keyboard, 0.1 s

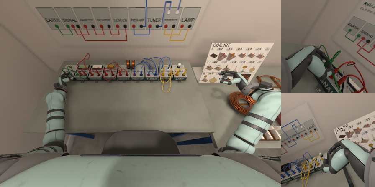R 411 382 325, -85 34 40, 42 0 91, 11, tips 15 23 91, 14 56 91, 5 36 62. L -471 493 444, 54 11 83, 84 -1 -54, 0, tips 15 -30 89, 16 -47 91, 5 -37 52. Base. Head 0 55. Camera 578, 0 86 50, 100 0 0

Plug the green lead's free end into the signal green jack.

L> f1 w9
